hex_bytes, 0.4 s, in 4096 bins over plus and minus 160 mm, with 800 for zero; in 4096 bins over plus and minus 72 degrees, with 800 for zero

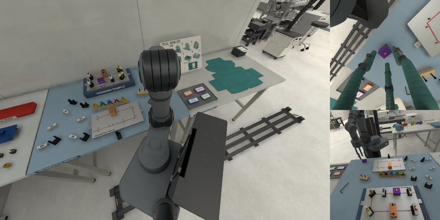R -37 580 435, 0 100 1, -94 0 -34, 55. Base. Camera 664, 0 81 58, 100 0 0

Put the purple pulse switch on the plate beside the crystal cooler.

7DB7D29598047FF7FD923800800800
